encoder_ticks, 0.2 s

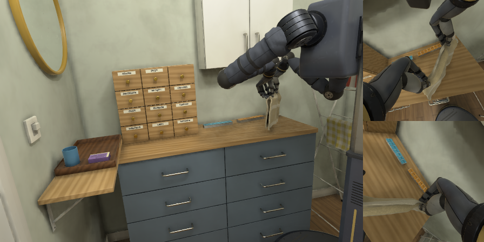R joints 16 16 -4 120 16 -102 8, 493 -240 184, -10 -2 -99, 99 7 -10, 3, tips 9 29 125, 18 46 124, 3 49 126, -13 48 122, -28 49 109. L joints 59 15 -82 114 31 -83 88, 417 -102 186, -13 -25 -96, -98 20 8, 1, tips 18 -32 125, 17 -49 125, 4 -47 123, -12 -47 121, -28 -48 109. Torso joints 882. Base. Camera -419 1021 419, 83 -50 -25, -54 -84 -9
2229,2230,2001,3409,2229,886,2136,3,9,29,125,18,46,124,3,49,126,-13,48,122,-28,49,109,2720,2213,1114,3344,2406,1103,3046,1,18,-32,125,17,-49,125,4,-47,123,-12,-47,121,-28,-48,109,882,0,0,2048

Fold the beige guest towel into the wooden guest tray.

2233,2230,1997,3419,2213,872,2149,0,17,55,117,19,36,120,4,42,122,-12,47,121,-28,49,109,2723,2221,1121,3347,2426,1120,3023,0,17,-56,117,19,-36,120,4,-45,122,-12,-47,121,-28,-48,109,882,0,0,2048
